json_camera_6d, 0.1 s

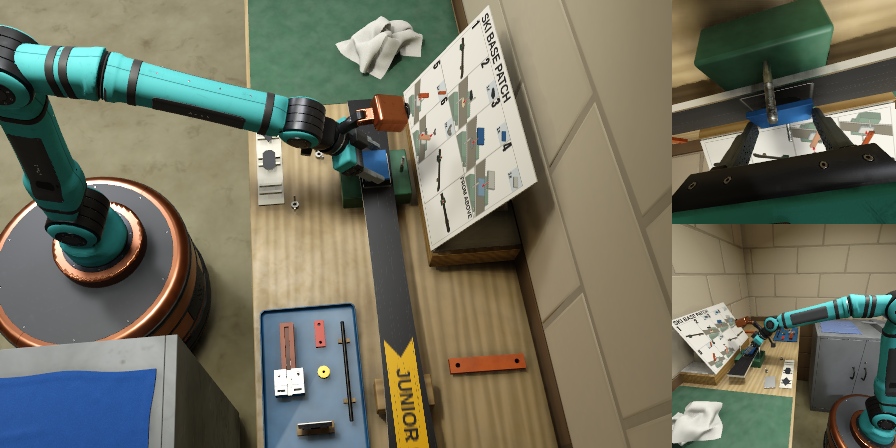R 87 -136 1361, 68 28 67, -9 -89 46, 75. Base. Camera 1247, 0 -45 -89
{"arm": {"position": [0.087, -0.136, 1.361], "rotation": [-0.724, 0.370, 0.583, -0.086, -0.886, 0.456], "gripper": 0.075}, "base": [0.000, 0.000, 0.000]}

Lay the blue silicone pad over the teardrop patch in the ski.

{"arm": {"position": [0.088, -0.128, 1.375], "rotation": [-0.724, 0.370, 0.583, -0.086, -0.886, 0.455], "gripper": 0.066}, "base": [0.000, 0.000, 0.000]}
